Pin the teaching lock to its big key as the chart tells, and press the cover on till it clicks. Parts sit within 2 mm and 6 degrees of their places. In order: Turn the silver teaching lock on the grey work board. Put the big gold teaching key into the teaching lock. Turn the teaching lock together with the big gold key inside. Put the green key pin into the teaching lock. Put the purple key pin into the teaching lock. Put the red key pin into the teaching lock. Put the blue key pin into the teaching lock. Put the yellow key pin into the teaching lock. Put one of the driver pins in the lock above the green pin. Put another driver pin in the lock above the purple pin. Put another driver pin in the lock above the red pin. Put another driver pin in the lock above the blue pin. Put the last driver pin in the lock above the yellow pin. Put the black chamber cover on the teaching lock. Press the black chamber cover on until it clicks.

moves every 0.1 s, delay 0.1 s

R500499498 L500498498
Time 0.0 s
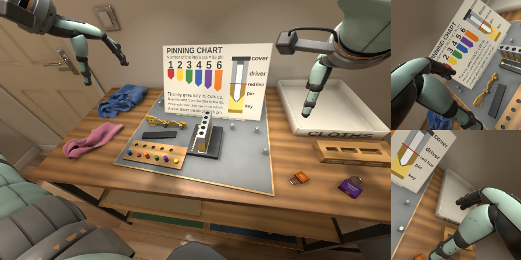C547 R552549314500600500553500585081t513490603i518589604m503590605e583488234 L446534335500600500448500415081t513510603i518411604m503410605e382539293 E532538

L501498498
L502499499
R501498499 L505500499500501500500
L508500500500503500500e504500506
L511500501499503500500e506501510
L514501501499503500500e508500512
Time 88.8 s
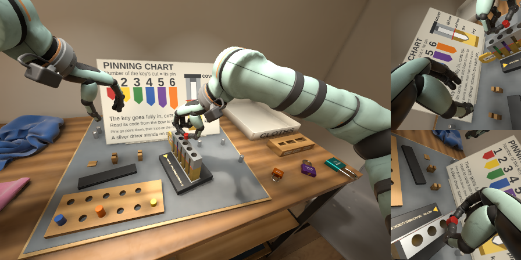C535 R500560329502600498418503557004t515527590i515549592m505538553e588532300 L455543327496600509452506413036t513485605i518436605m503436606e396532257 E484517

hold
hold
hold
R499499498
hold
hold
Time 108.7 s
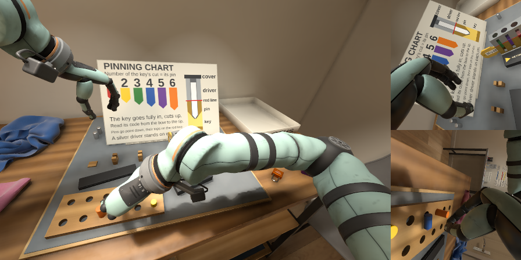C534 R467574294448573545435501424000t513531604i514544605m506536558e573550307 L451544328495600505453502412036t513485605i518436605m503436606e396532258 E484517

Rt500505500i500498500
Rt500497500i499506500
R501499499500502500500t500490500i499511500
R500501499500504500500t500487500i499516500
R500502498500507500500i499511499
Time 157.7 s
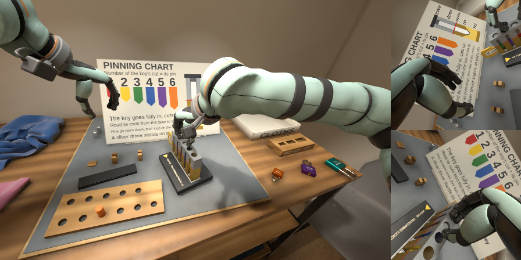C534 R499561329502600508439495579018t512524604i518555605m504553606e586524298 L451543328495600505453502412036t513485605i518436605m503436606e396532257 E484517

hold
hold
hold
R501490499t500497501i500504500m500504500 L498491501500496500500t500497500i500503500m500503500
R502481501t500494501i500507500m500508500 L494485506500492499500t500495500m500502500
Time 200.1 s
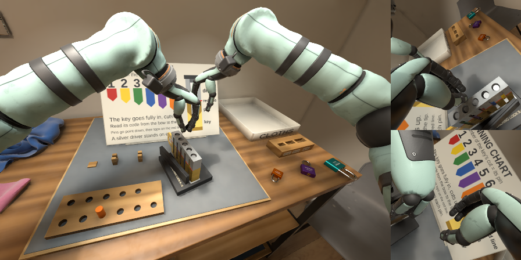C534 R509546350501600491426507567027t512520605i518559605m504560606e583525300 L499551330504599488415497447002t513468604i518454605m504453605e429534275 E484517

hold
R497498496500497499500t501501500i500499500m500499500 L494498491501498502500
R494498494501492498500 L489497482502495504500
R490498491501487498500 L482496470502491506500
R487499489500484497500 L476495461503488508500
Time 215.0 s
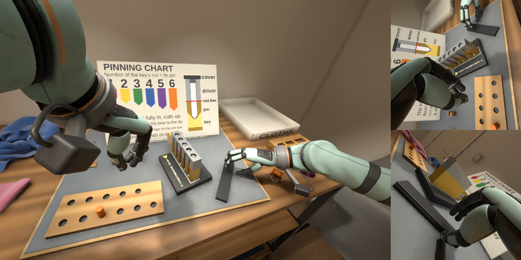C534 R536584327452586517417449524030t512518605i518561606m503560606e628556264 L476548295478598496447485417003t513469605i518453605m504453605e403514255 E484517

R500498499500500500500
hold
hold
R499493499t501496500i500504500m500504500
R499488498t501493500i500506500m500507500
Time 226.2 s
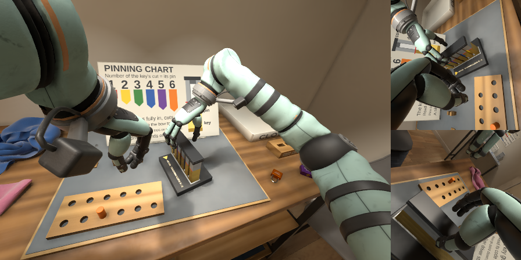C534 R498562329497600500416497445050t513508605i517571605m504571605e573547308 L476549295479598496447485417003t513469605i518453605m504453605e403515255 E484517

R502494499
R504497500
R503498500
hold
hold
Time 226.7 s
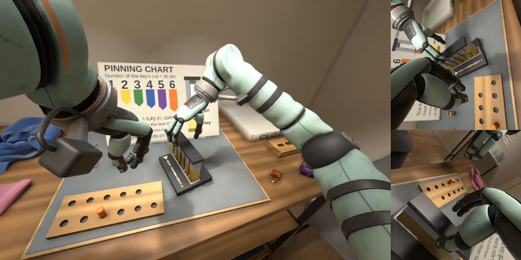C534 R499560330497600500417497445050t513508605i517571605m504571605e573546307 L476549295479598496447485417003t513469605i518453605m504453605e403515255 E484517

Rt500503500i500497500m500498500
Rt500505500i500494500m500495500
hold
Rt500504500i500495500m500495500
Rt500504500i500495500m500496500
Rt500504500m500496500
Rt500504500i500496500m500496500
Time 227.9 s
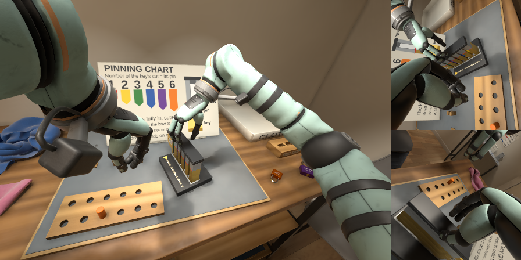C534 R499560330497600500417497445024t513520605i517557605m504558605e573546307 L476549295479598496447485417003t513469605i518453605m504453605e403515255 E484517

Rt500505500i500496500m500496500
Rt500505500i500496500m500496500
Rt500505500i500496500m500496500
Rt500505500i500496500m500496500
Rt500505500i500496500m500495500
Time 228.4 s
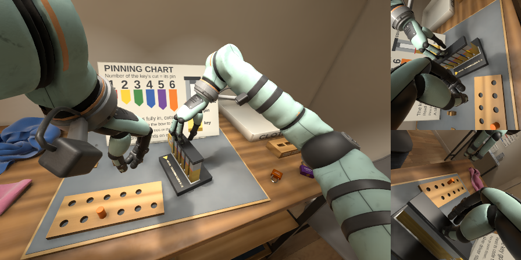C534 R499560330497600500417497445011t513528605i517550605m503551605e573546307 L476549295479598496447485417003t513469605i518453605m504453605e403515255 E484517

Rt500505499m500499500
Rt501515494i500491496m500496498
Rt500503499i500498499m500499500
Rt500496501i500502501
Rt500495502m500500501
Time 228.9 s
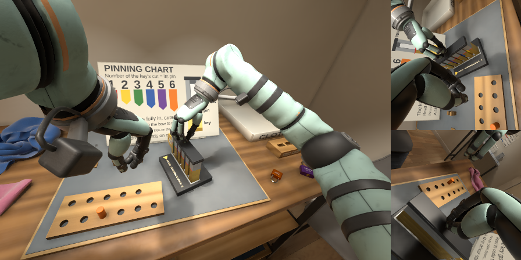C534 R499560330497600500417497445000t513536603i517546604m503547604e573546307 L476549295479598496447485417003t513469605i518453605m504453605e403515255 E484517

hold
hold
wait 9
R500500498
R500501498
R500502499
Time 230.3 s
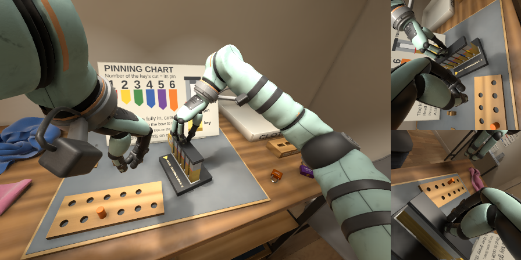C534 R499561330497600500417497445003t513532604i517547605m503547605e573547307 L476549295479598496447485417003t513469605i518453605m504453605e403515255 E484517

R500503499
R500504499
R500505499
R500507499
R500509499
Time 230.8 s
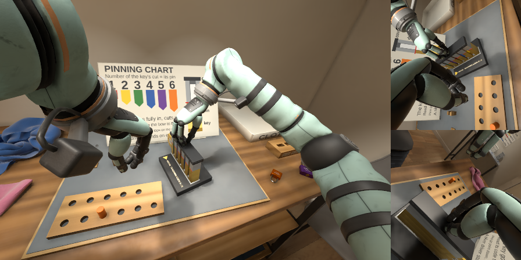C534 R499562330497600500416497445003t512532604i517547605m503547605e573548308 L476549295479598496447485417003t513469605i518453605m504453605e403515256 E484517

R499511500
R499513500i501500500
R500500500500500500500t502499501
L499500501
R499500500
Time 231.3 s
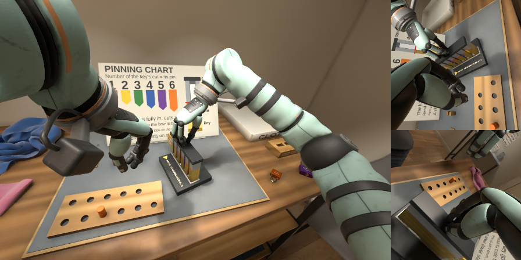C534 R499562330497600501416498445002t513532604i518547605m503547605e574547307 L476550296479598496447485417003t513469605i518453605m504453605e403515256 E484517

hold
Rt500498500
Rt500498500
hold
R500498498499500500500
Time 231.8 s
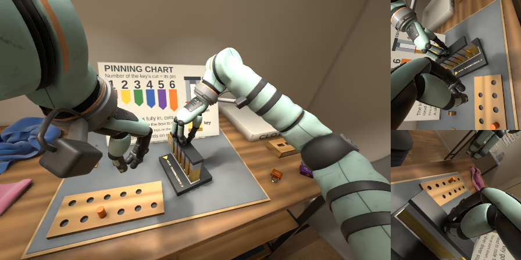C534 R499562330497600501416497445003t513532604i518547605m503547605e574548307 L476549295479598496447485417003t513469605i518453605m504453605e403515256 E484517

R500494498
R500488499t500499500
R500483499t499501500
R500478498
R500473498
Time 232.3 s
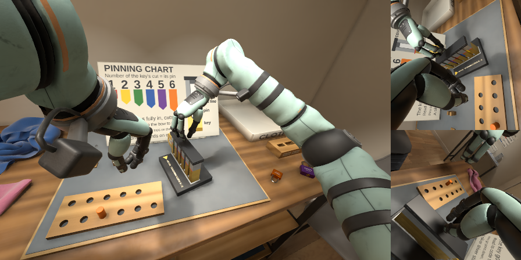C534 R499555330497600500416497445004t513531605i518547605m503547605e572543307 L476549295479598496447485417003t513469605i518453605m504453605e403515255 E484517

R500478499
R500490499
hold
hold
hold
R501498496t500499500m500501500
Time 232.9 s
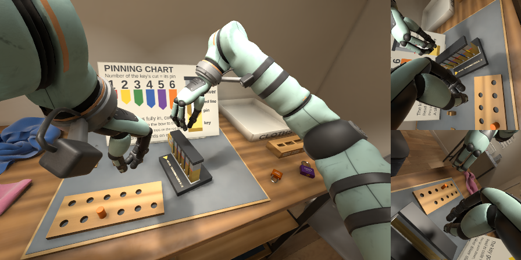C534 R499550330497600500416497445003t513532605i518547605m503547605e571539307 L476549295479598496447485417003t513469605i518453605m504453605e403515255 E484517

R504492485t500494500i500506500m500506500
R507487473t500488500i500512500m500512500
R509487467t500484500i499516500m500515500
R509490468t500484500i499515500m500515500
R505494480i500510500
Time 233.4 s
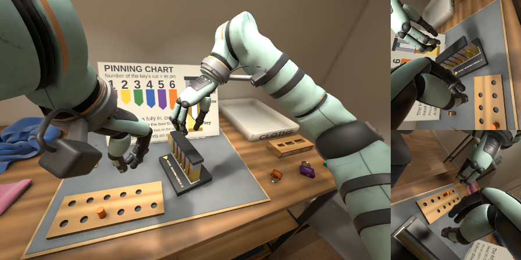C534 R502546318497600500416497445030t513519605i518561605m503560605e579538305 L476549295479598496447485417003t513469605i518453605m504453605e403515255 E484517

R501497493
hold
hold
R500499498 Lt500503500i500497500m500497500
Lt500508500i500492500m500492500
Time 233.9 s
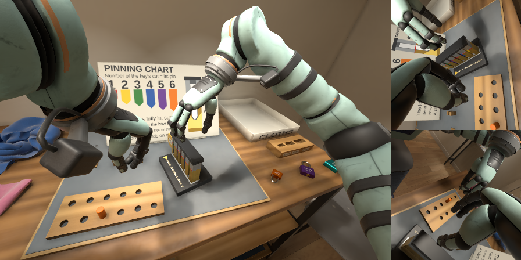C534 R503545315497600500416497445045t512511605i518568605m503568605e580538305 L476549295479598496447485417003t513469605i518453605m504453605e403515255 E484517

Lt500513500i500487500m500487500
Lt500515500i500485500m500485500
Li500489500m500489500
hold
Lt500503500
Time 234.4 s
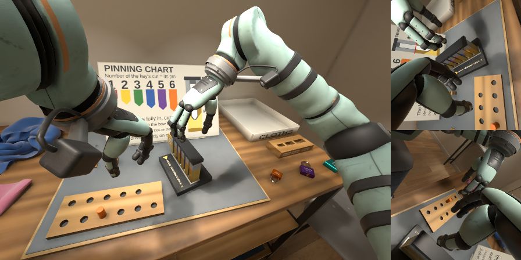C534 R503545315497600500416497445045t512511605i518568605m503568605e580538305 L476549295479598496447485417037t513485605i518436605m504435605e403515255 E484517

hold
hold
hold
hold
hold
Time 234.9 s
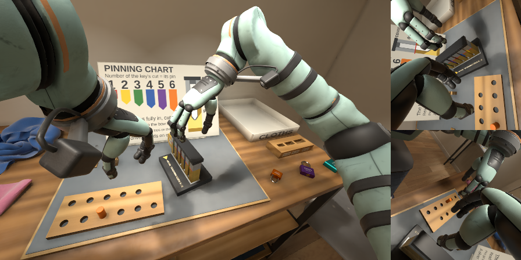C534 R503545315497600500416497445045t512511605i518568605m503568605e580538305 L476549295479598496447485417040t512487605i518435605m504434605e403515255 E484517

hold
hold
hold
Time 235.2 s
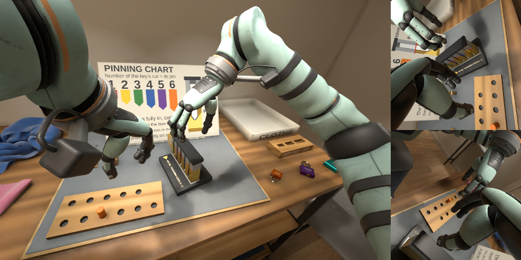C534 R503545315497600500416497445045t512511605i518568605m503568605e580538305 L476549295479598496447485417040t512487605i518435605m504434605e403515255 E484517

hold
hold
hold
hold
hold
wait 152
done
